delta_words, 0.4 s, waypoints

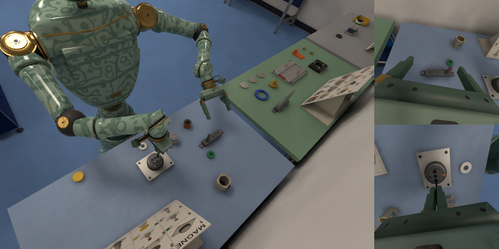R -43 733 365, 1 100 1, -70 0 72, 5. L 224 695 557, 42 57 -71, -86 0 -51, 110. Base. Camera 855, 9 82 56, 99 -10 0

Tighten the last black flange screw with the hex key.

R away 1 ccw 5 open 34 L right 0
